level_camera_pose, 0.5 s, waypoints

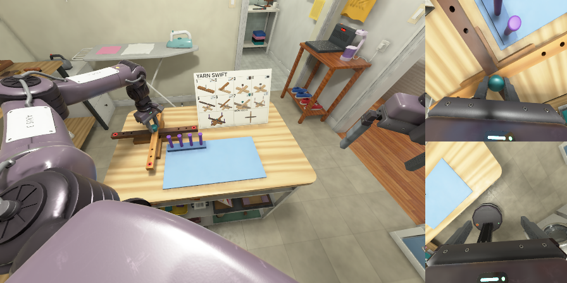R 356 267 186, 0 100 0, 88 0 -47, 110. L -298 545 537, 1 100 -1, -47 0 -88, 32. Base. Head 28 51. Camera 642, 0 77 63, 100 0 0
R589567296500600500588500453110 L426636384501600499453500412032 B500500500 E500500

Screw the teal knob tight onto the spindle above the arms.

R589567297 L425637384500600500400500496026
